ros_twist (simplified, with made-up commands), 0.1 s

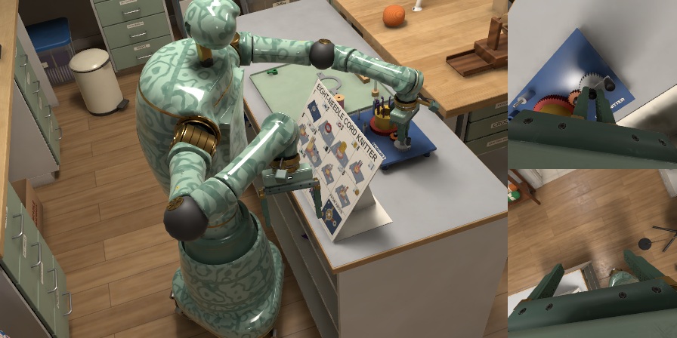R 344 -399 283, 10 -40 -91, -96 -26 1, 110. L 638 128 86, 0 0 -100, -51 -86 0, 14. Base. Camera 482 -1248 1241, -18 71 -68, 98 13 -12

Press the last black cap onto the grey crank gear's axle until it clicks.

right_twist: {linear: {x: 0.000, y: 0.000, z: 0.000}, angular: {x: 0.00, y: 0.00, z: 0.00}}
right_gripper: {position: 0.110}
left_twist: {linear: {x: 0.000, y: 0.001, z: 0.035}, angular: {x: 0.00, y: 0.00, z: 0.00}}
left_gripper: {position: 0.008}
cmd_vel: {linear: {x: 0.000, y: 0.000}, angular: {z: 0.00}}
